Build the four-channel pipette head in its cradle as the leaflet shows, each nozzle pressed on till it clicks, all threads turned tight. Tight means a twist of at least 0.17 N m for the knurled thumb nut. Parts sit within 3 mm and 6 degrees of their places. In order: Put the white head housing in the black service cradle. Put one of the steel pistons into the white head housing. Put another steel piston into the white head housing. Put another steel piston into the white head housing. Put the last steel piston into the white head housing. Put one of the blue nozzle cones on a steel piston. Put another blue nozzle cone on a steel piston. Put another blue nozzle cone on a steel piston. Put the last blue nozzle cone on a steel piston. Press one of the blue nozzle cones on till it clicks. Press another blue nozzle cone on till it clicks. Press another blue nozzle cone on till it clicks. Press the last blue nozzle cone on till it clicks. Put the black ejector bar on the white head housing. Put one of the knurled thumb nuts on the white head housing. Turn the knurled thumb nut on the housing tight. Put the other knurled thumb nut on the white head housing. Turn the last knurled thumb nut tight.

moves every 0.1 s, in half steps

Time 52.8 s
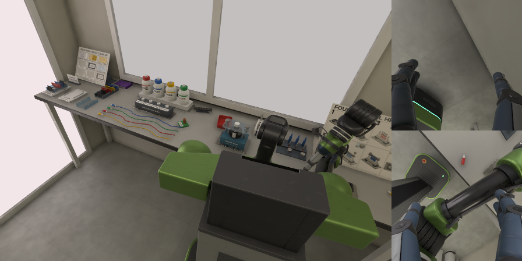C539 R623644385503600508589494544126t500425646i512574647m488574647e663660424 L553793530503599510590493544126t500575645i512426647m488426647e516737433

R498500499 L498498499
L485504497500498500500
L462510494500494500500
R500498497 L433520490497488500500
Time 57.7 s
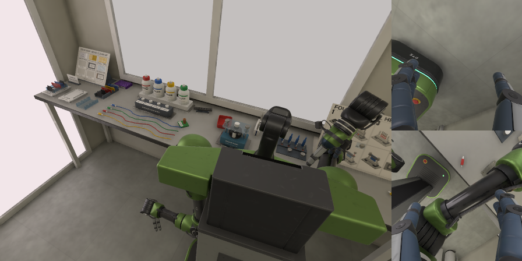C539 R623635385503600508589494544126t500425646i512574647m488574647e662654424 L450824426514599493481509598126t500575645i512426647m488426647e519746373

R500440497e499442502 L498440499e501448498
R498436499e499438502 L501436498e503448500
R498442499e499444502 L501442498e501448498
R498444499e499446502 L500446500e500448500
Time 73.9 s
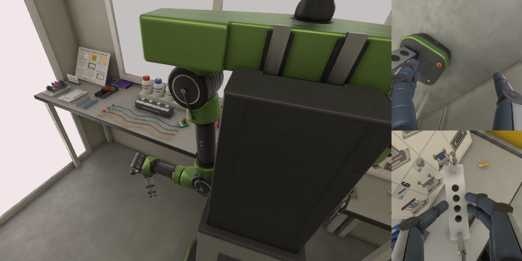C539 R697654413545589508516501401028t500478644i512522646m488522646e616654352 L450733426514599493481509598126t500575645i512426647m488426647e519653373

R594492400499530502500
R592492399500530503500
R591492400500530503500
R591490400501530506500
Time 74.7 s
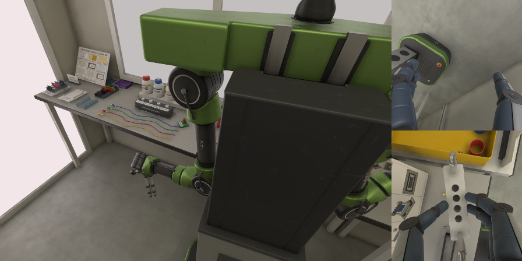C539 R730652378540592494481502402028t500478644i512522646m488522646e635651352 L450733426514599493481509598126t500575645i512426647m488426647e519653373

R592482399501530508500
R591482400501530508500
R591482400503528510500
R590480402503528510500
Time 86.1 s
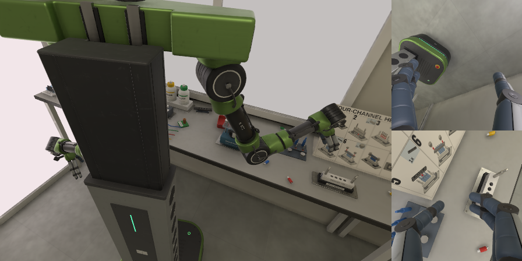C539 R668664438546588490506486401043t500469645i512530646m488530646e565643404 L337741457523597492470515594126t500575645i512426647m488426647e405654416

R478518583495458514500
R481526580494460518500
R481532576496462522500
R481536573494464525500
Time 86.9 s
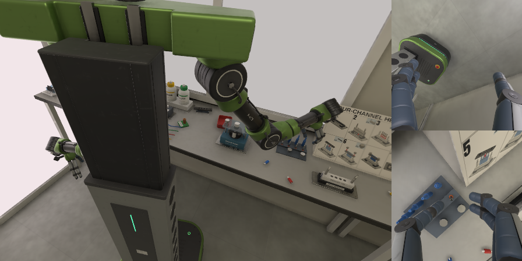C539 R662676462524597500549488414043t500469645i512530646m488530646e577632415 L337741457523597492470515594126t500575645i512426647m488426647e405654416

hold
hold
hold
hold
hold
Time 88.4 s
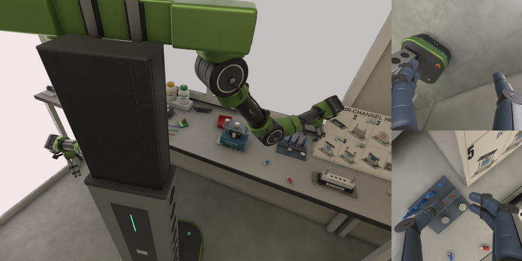C539 R662671463523597500550488414043t500469645i512530646m488530646e578628415 L337736457523597492470515594126t500575645i512426647m488426647e405651416

R500434497e504444501 L500436497e504448498
R498440499e502446501 L498442499e503448500
R498446499e502448501 L498448499e499448502
R498458499e500450500 L498460499e496448502
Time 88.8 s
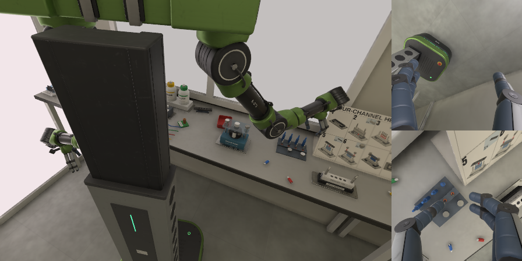C539 R662661463523597500550488414043t500469645i512530646m488530646e579618416 L337726457523597492470515594126t500575645i512426647m488426647e406642415

R497474498e500462500 L498476499e494462501
hold
hold
hold
hold
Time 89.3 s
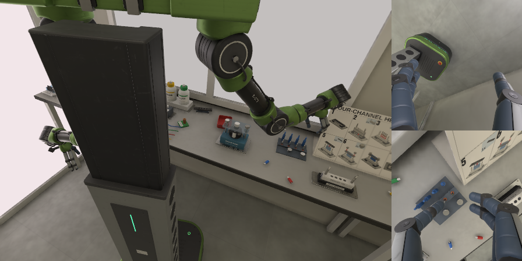C539 R662659463523597500550488414043t500469645i512530646m488530646e578614415 L337724457523597492470515594126t500575645i512426647m488426647e405637416

hold
R498514499
R498532499
R498554499
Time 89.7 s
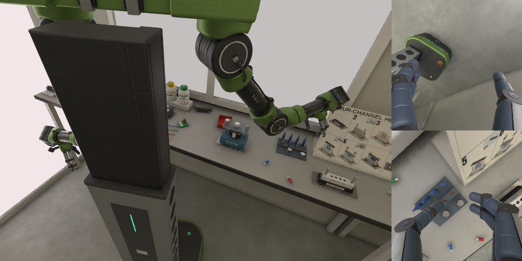C539 R662663463523597500550488414043t500469645i512530646m488530646e578614415 L337724457523597492470515594126t500575645i512426647m488426647e405637416

R498564499
R498560499502500501500
R498548499
R498528499
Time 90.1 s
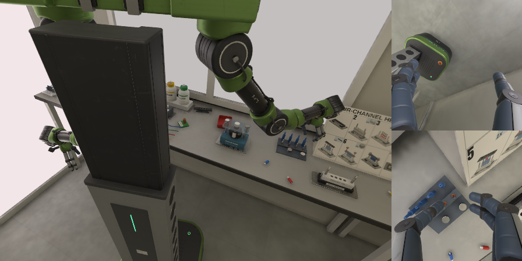C539 R662673463522597501550489414043t500469645i512530646m488530646e578614415 L337724457523597492470515594126t500575645i512426647m488426647e405637416

hold
hold
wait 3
Rt500508500m500491500
Rt500514501m500490501
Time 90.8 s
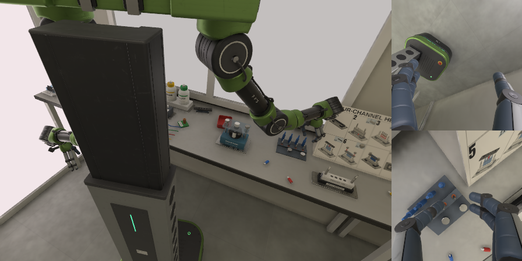C539 R662674463523597501550489414041t500471645i512530646m488528646e578614415 L337724457523597492470515594126t500575645i512426647m488426647e405637416

Rt500514500m500490500
Rm500491500
hold
Rt500501500
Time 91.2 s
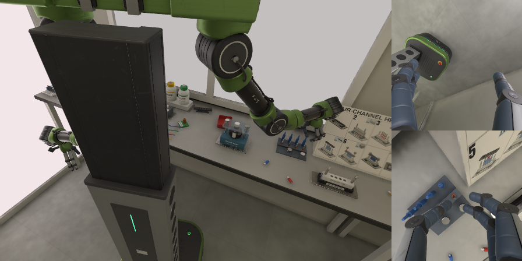C539 R662674463523597501550489414023t500484645i512530646m488518647e578614415 L337724457523597492470515594126t500575645i512426647m488426647e405637416

Rm500498500
hold
hold
R498520499
R498544499
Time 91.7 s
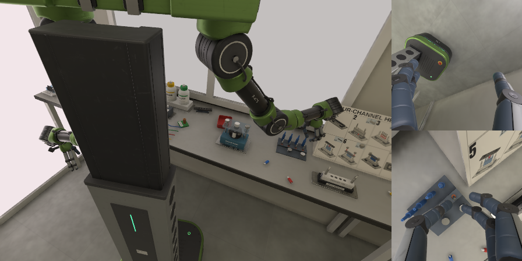C539 R662676463522597501550489414021t500484645i512530646m488515647e578614415 L337724457523597492470515594126t500575645i512426647m488426647e405637416

R498566499498500499500
R497570500
R497562500
R498548499
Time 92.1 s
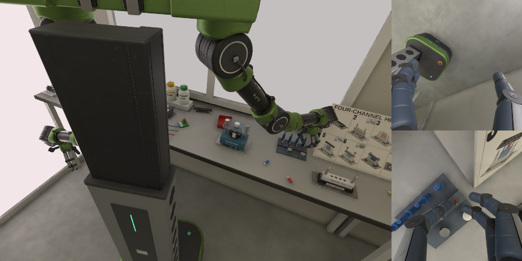C539 R662688464523597500550488414021t500484645i512530646m488515647e579613416 L337724457523597492470515594126t500575645i512426647m488426647e405637416

R498526499
hold
hold
hold
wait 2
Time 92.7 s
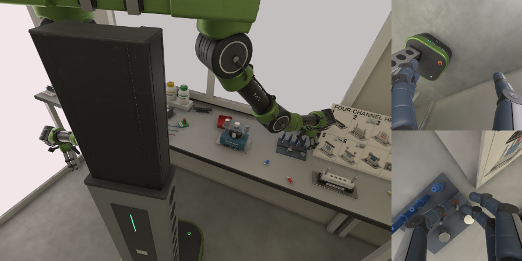C539 R662690464523597500550488414021t500484645i512530646m488515647e580612416 L337724457523597492470515594126t500575645i512426647m488426647e405637416

Rt500503501m500496500
Rm500495499
Rt500504500m500495498
Rt500505499m500494498
Rm500495499
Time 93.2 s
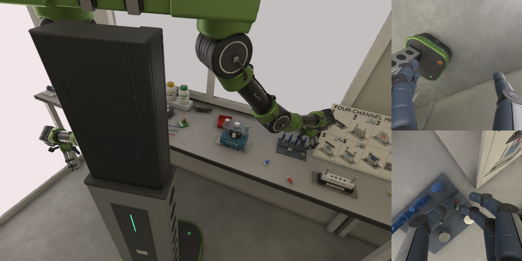C539 R662690464523597500550488414014t500488646i512530646m488510645e580612416 L337724457523597492470515594126t500575645i512426647m488426647e405637416

Rm500496499
Rt500503500m500496499
Rt500504500m500495499
hold
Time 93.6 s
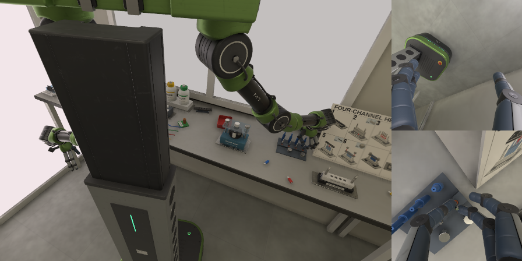C539 R662690464523597500550488414011t500490646i512530646m488508645e580612416 L337724457523597492470515594126t500575645i512426647m488426647e405637416

Rt500505499m500495498
Rt500505498m500494497
Rt500504497
hold
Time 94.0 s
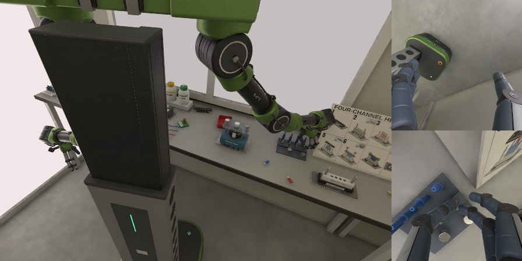C539 R662690464523597500550488414010t500491646i512530646m488507645e580612416 L337724457523597492470515594126t500575645i512426647m488426647e405637416

R500494497
R500474497
R499450494
R503426482501506496500
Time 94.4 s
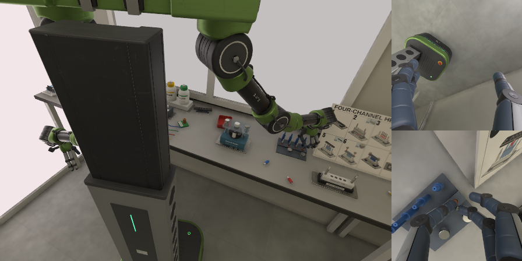C539 R662687463523597500550488414010t500491645i512530646m488507645e579613416 L337724457523597492470515594126t500575645i512426647m488426647e405637416

R509418464499512492500
R518430439498522486500
R528448419497530480500
R534466401497538480500
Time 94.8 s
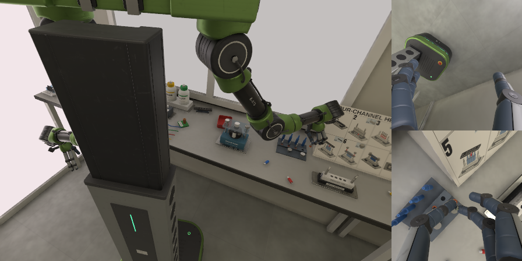C539 R665675455530595496539484409010t500491645i512530646m488507645e574618411 L337724457523597492470515594126t500575645i512426647m488426647e405637416

R538472391496542482500
R541474384497544488500
R542474382498544493500
R543474380501544498500
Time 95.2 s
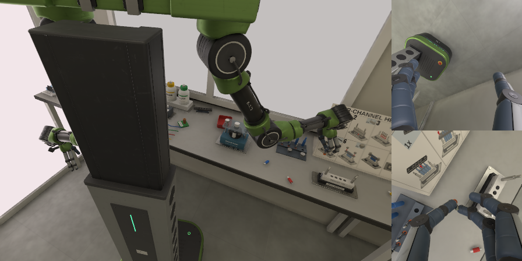C539 R672670435535593486513480403010t500491645i512530646m488507645e571621405 L337724457523597492470515594126t500575645i512426647m488426647e405637416

R544472383504544505500
R543472385507542510500
R541478391509540514500
R536498400511536516500
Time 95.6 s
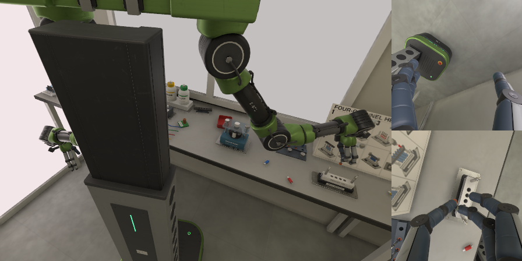C539 R680666415526595481489484402010t500491645i512530646m488507645e578618398 L337724457523597492470515594126t500575645i512426647m488426647e405637416

R531524414511532516500
R520544443509522512500
R510550470
R500536490
